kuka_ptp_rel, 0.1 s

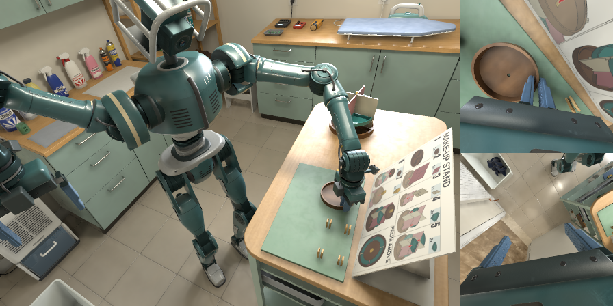R joints 13 133 -8 98 133 -92 1, 321 -467 1273, 0 0 -100, 0 100 0, 110. L joints 85 33 -112 69 -85 65 95, 551 240 886, 0 0 -100, 86 -50 0, 11. Torso joints 474. Base. Camera 822 -325 1667, -65 39 -65, 61 78 -14

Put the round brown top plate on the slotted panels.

L: GRIP(0.0)
